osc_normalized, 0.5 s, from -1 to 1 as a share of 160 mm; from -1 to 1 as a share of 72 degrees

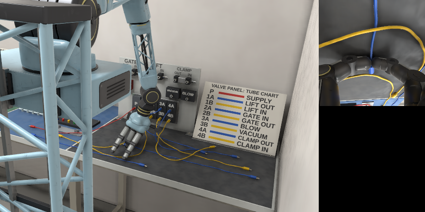R 656 110 855, -8 27 -96, -100 -1 8, 0, tips 0 -13 158, 30 123 158, 0 9 161, -30 125 157. Camera -487 -442 1528, 88 33 -34, 37 -93 6

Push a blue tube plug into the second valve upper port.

[0.004, -0.106, 0.026, 0.000, 0.000, 0.000, 1.00, 0.000, 0.083, -0.061, 0.000, -0.071, 0.060, 0.000, -0.137, -0.105, 0.000, -0.054, 0.046]
